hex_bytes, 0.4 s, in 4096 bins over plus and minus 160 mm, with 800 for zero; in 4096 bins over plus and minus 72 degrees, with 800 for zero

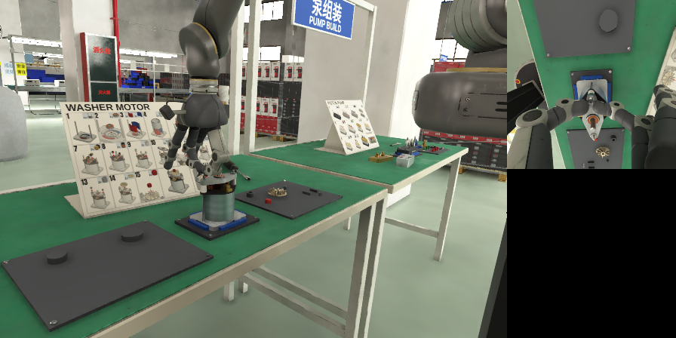R -103 201 748, 1 100 -1, -66 2 75, 5, tips 0 -16 157, 30 111 168, 0 12 160, -30 111 167. Base. Camera 328, 1 24 97, 100 -5 0

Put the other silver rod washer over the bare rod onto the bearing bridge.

7FD80384E800800800FFF800800800800800800800800800800800800800800800
